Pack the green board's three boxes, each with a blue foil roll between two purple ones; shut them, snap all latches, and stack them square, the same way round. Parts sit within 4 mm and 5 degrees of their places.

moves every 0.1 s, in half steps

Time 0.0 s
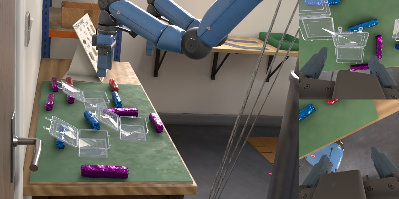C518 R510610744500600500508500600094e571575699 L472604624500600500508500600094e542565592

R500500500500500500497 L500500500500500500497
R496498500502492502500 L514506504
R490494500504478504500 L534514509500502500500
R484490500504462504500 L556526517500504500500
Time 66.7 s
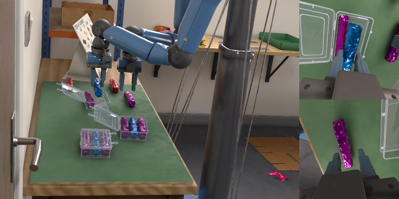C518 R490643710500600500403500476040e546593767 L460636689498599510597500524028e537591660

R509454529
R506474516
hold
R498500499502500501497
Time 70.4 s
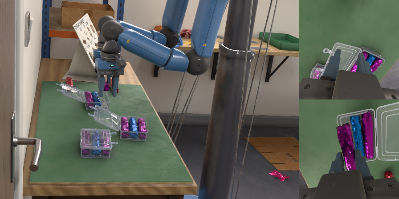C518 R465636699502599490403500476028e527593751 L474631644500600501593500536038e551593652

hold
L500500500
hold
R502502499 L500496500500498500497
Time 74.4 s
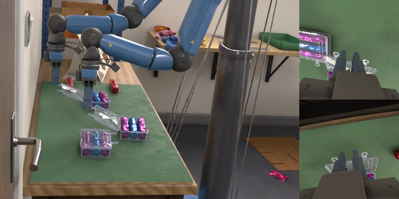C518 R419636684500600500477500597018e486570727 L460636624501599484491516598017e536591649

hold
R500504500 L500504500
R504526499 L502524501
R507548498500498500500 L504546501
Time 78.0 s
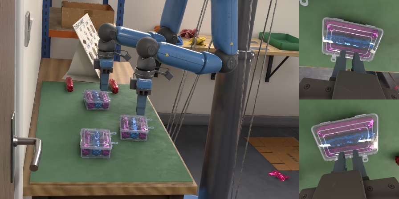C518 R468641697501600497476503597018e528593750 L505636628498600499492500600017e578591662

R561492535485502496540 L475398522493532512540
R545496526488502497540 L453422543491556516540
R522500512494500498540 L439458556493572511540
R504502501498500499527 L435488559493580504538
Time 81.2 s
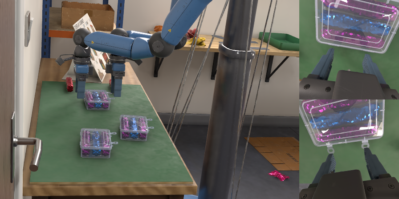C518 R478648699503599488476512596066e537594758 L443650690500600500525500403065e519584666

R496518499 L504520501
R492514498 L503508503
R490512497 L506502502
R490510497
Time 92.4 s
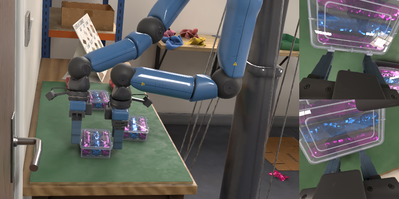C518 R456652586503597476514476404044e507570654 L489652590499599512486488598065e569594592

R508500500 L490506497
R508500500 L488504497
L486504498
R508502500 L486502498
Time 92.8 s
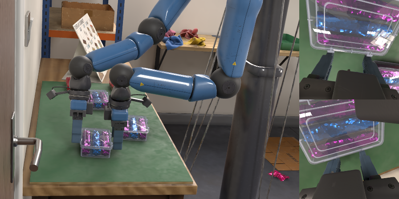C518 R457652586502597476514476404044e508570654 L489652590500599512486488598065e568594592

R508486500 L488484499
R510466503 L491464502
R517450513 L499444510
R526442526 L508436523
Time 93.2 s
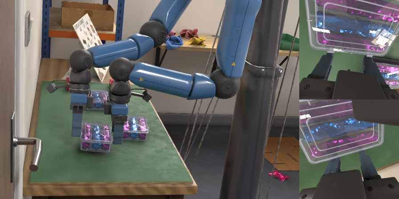C518 R456647586502597476514476404044e511574658 L488647591501599512486488598065e568594592

R540454544 L523446539499502504500
R549472556501504496500 L532464552
R554488564 L536482559501502504500
R553498566501504496500 L536492561501502504500
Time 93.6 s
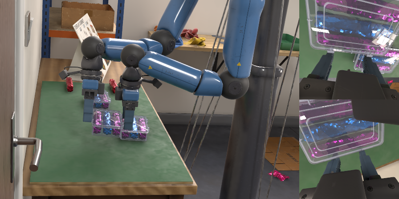C518 R465637598501597476513476404044e520583668 L497638602500599512488488599065e575594592

R555502566 L537494563501502502500
R555502566501502496500 L537496563501502502500
R555502566501504496500 L538496562
R555502566 L538496562501502502500
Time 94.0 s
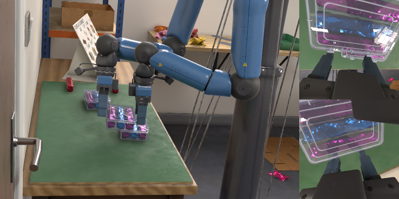C518 R473637610501597476511476404044e532590681 L506638614501599512490488599065e583593589

R553502566501502498500 L536496561501502502500
R550502561501502496500 L533496556501502504500
R541502548501502496500 L523494545
R533504533501502496500 L514496533501500502500
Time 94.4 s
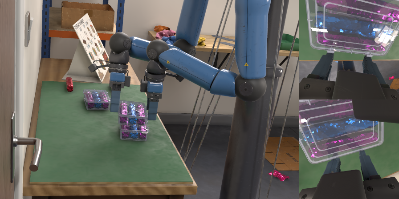C518 R483637624500597476509476403044e542593691 L515638627500599512492488599065e586592585

R522504518 L504496518
R513502507
hold
hold
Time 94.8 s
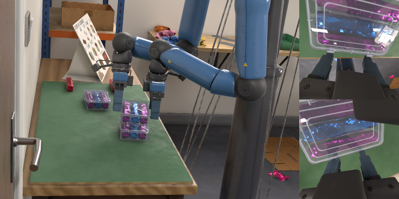C518 R485637627500597476508476403044e544593693 L517638629501599512493488599065e586592584

R508512500 L491508502
R508524502 L491518502
R508522502 L491518502
R508516502 L492512500
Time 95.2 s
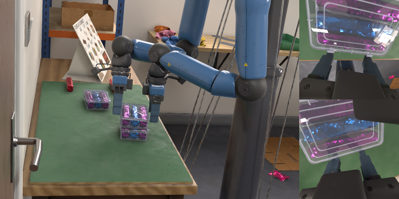C518 R485641627501597476508476403044e544593693 L517642629501599512492488599065e586592584

R504510499 L496504501
R500500500 L502498501
R494474500 L506474500
R489446501500502500500 L508446502499500502500
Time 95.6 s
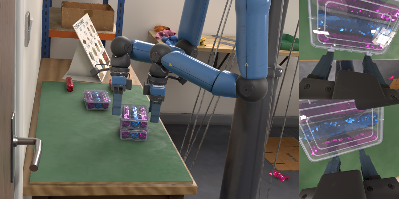C518 R484640627502597476508476403044e543593692 L517640630500599512492488599065e587592583

R488424515501508498500 L498424508498508501500
R484418537503516497510 L483418518497516503488
R474454574505532495500 L458454534497532505500
R464500606508546494500 L438500548494548507500
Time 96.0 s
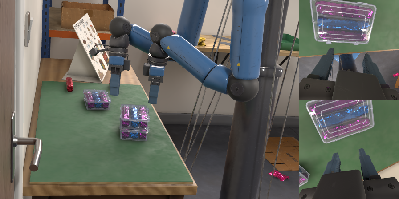C518 R481625633500597477498477403044e542593692 L515626632498599511502489599065e578593587

R460522622508552494500 L430520556492552508500
R461524624507554496500 L427522557491552510500
R462524622507556496500 L430522556494554509500
R462524622509556496500 L431520552494554509500
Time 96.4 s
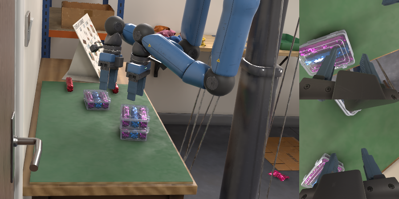C518 R471630663497598483455483413054e546594697 L497630646496600506546497589053e563593598

R462524622509554498500 L431520552492552508500
R462524622506554500500 L430522554490552508500
R461526624506554500500 L430522554490554506500
R461524624506554500500 L430520554490554506500
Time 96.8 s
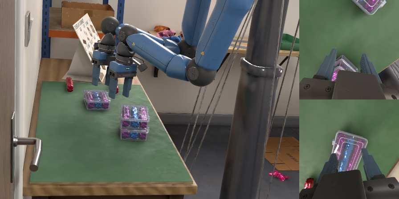C518 R463635689493599490423488438054e546594698 L482635658492600501578505562053e549589609

R460524622506554502500 L430520554490552506500
R462522614505552503500 L435520551491548504500
R472516592503542503500 L449516538493538504500
R481512563504528501500 L464510526495528503500
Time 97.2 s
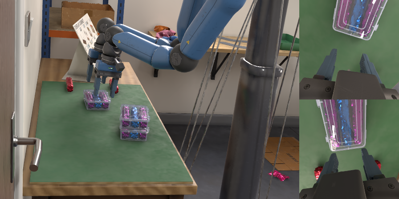C518 R455640713489599495405488470054e540593700 L468640669489599497595511530053e536582620

R489506532504514501500 L484504512
L497500503
hold
R502500501500500500500
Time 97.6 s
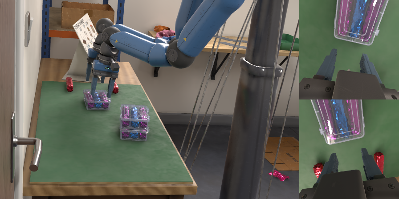C518 R454640718488599497404488476054e538593701 L465640671489599496596512524053e534581622

R500500500
R500502500 L500502500
R501520498 L499520502
R499538496 L498538506
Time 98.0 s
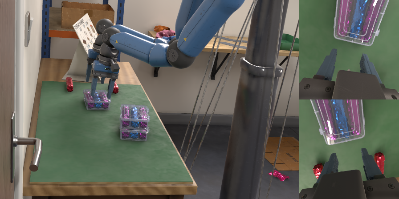C518 R454642717488599497404488476054e538593701 L465642671488599497596512525053e534581622

R500544494 L498544506
R502542494 L498542506
R503532495 L498530506
R502520494 L498518506
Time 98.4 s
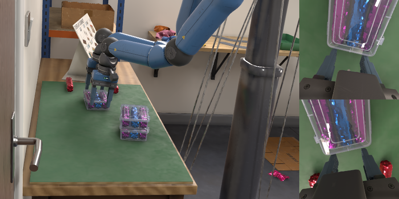C518 R454651716489599497404488476054e539593701 L465651672489599496596512525053e532579624

R502508492 L500510506
R502502492 L500504506
R502500494 L498500508
R502496492 L498496508
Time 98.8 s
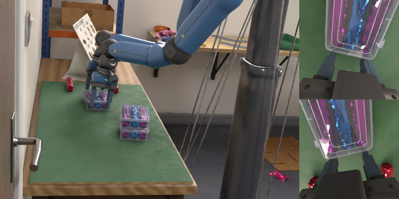C518 R454652715488599498404488476054e540593700 L465653673489599496596512524053e532578625

R505482489 L499480504
R511464482 L503462497
R522456464498502499500 L514452479503502503500
R535454445498504499500 L525450461503504503500
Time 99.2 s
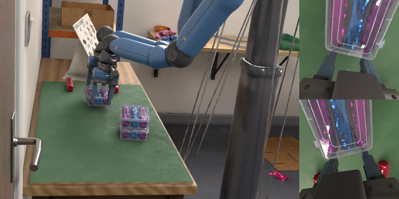C518 R455647714488599498404488476054e542593700 L466648671489599496596512524053e535582621

R541454436498504499500 L532452450502504501500
R544456435496504499500 L532454448502504501500
R541458436496504499500 L530456450502504501500
R539460436496504499500 L530456450502504501500
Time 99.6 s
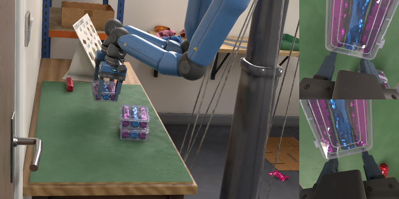C518 R464638701488599499403488479054e550594698 L473638659488599497597512521054e545588612

R541460436496504499500 L530456450500504500500
R542458434498504499500 L532456448500504500500
R544462433498504499500 L533460447502504501500
R545470429496504499500 L536468443502504501500
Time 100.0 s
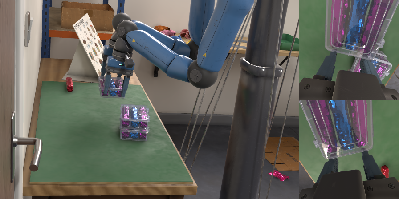C518 R474628687488599500402488483054e556594699 L481629644488599497598513517054e553591604

R546478427496504499500 L536478441502504501500
R546486427496504499500 L536486441502504499500
R546494425496504499500 L536492441502504499500
R546500425496504501500 L537498439500504500500
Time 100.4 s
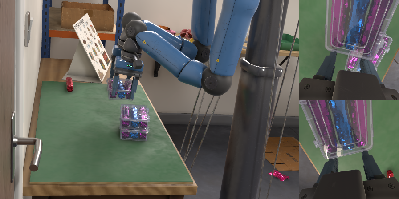C518 R483626673488599500402488487054e560593702 L489626629488599498598512513054e563593596

R548504426496504501500 L537502439500506500500
R546504425498504499500 L537504439502506501500
R544502427498504499500 L536502441502504501500
R541502430496504499500 L533502445502504501500
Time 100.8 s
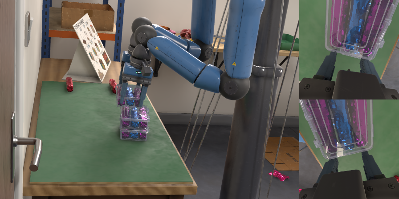C518 R492627660488599501401488490054e560593706 L496627616488599498599512510054e576594590

R534502443 L528502458
R526500457 L520502472502502501500
R513498472496500501500 L509498488
hold
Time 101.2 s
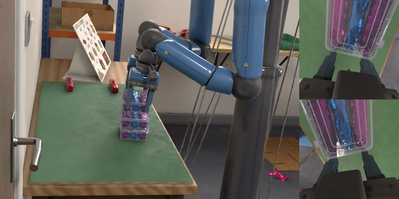C518 R499628650488599501401488492054e557593706 L502628607488599499599512507054e583593589

hold
hold
R502510492498500499500 L500510508
R502520492 L500520508
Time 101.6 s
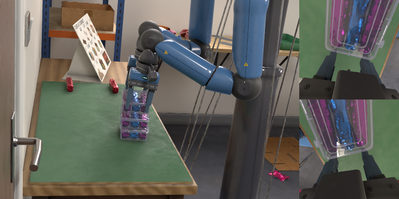C518 R499629650488599501401488492054e558593706 L502629607488599498599512507054e584593589

R500518492 L500520508502500501500
R500512492 L498514506
R499504498 L499504502
R499496502 L499496498
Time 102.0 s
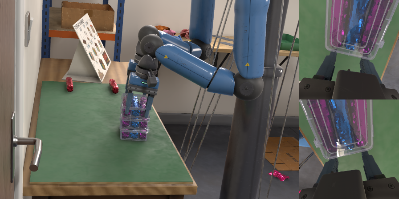C518 R499632650488599500401488493054e558593707 L502632607488599498599512507054e585593589

R500482506 L500482492
R501466511 L503464488
R507452520 L511452482
R516446533498500501500 L523448475499500502500
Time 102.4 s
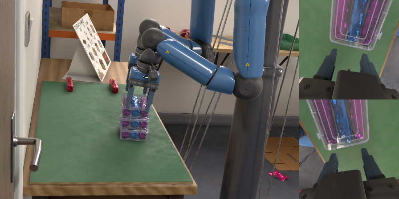C518 R499627652488599499401488492054e559593708 L502627605488599499599512507053e584593589

R529454549497500503500 L536452466
R537464557497500503500 L544462460499500502500
R532474550 L538474465
R522482535499500502500 L527484476499500502500
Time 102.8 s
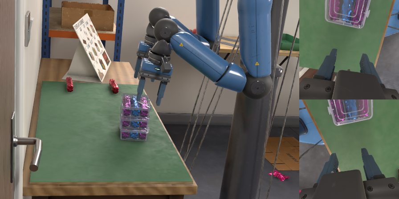C518 R506617664486599497401485493054e569590715 L511616596486599499599514507053e592591591

R508492517 L512492487
hold
hold
hold
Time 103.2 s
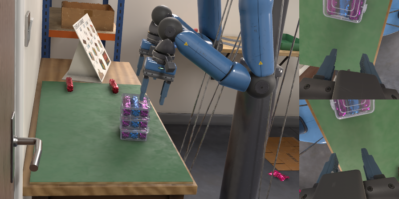C518 R507616666485599497401485493054e571589716 L513615594485599499599515507053e594591591

hold
hold
hold
hold
